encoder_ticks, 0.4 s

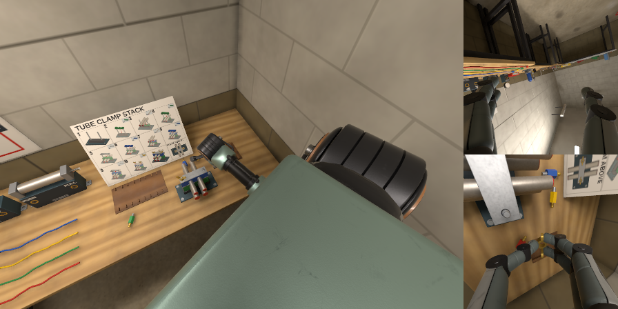R joints -1 11 102 -6 -79 28, 496 -354 126, 37 -27 -89, 82 -36 45, 5, tips 0 -12 144, 12 10 146, -12 10 146. L joints -42 21 104 -74 -51 5, 302 502 133, 63 72 -29, -65 69 30, 126, tips 0 75 145, 12 -74 147, -12 -74 147. Torso joints 932. Base. Head -47 54. Camera 101 -53 824, 40 -43 -81, -73 -68 0
2033,2170,3208,1979,1153,2361,5,0,-12,144,12,10,146,-12,10,146,1570,2282,3233,1211,1467,2108,126,0,75,145,12,-74,147,-12,-74,147,932,0,0,2048,1511,2663

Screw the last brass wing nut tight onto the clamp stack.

2123,2183,3170,2085,988,2017,0,0,-2,140,12,1,143,-12,1,142,1570,2282,3233,1211,1467,2108,126,0,75,145,12,-74,147,-12,-74,147,932,0,0,2048,1511,2663
